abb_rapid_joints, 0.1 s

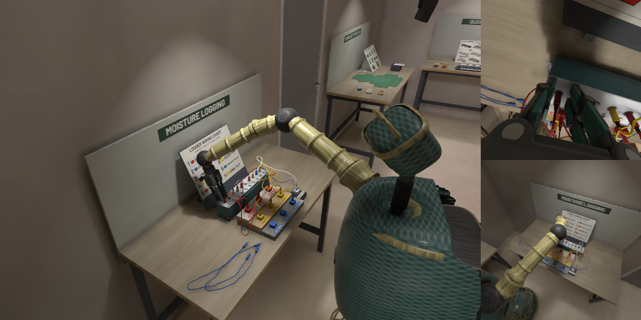R joints 115 34 29 70 143 79 23, 816 -405 130, -37 11 -92, -26 -97 -1, 27. Torso joints 732. Base. Camera 228 808 1166, 31 -80 -52, -94 -33 -5
MoveAbsJ [114.7,33.6,28.6,70.1,142.5,78.7,23.4], vmax, fine, tool0;
g_MoveTo 26.7;
Set_torso [732.2];
Set_base [0.0,0.0,0.0];

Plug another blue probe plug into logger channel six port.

MoveAbsJ [115.8,33.7,28.8,70.0,142.6,79.6,23.8], vmax, fine, tool0;
Set_base [0.1,0.0,0.0];
